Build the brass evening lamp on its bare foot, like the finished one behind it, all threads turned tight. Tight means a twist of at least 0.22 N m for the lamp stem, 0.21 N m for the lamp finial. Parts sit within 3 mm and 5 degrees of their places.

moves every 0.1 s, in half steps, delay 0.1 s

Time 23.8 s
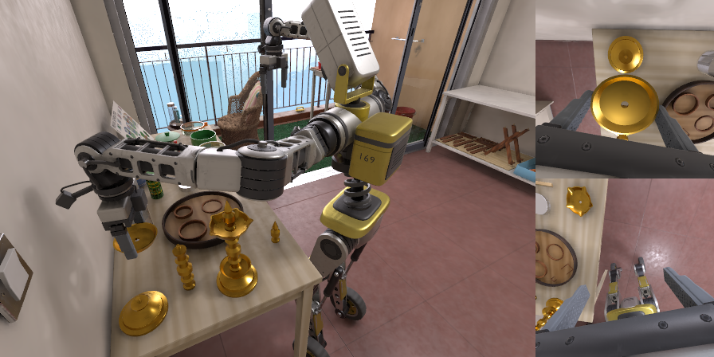C533 R504568527500600500565500576110e572526550 L424610360500600500480500598090e494558352

L466592485500512502500
L472592488500512502500
L478592489500512500500
L483592492500512500500
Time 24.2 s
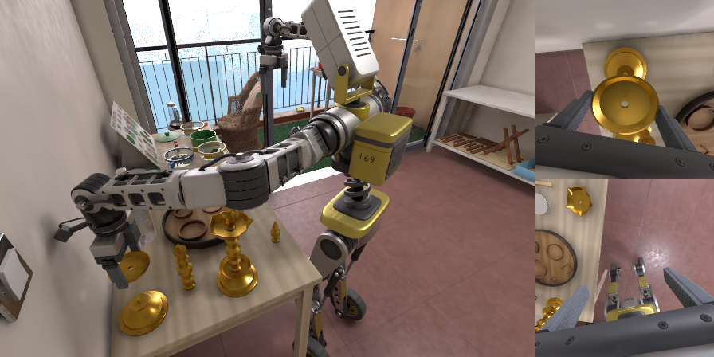C533 R504568526500600500565500576110e572526550 L417630357500600500489500599090e487564354

L489580496500512502500
L495564497500512500500
L498544498500510500500
L498526500500508500500
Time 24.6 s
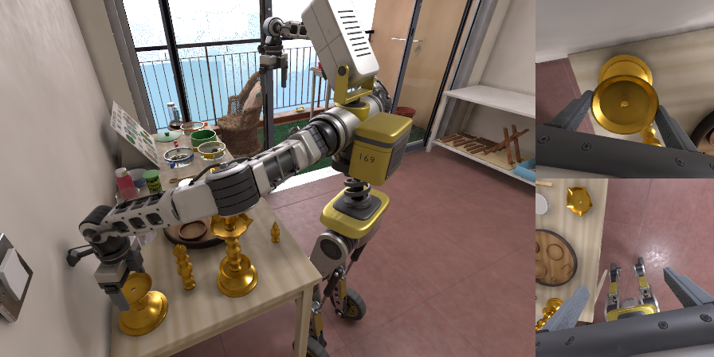C533 R504568527500600500565500576110e572526550 L415645356500600500497500600090e484568356

L500512500
L500502500
hold
hold
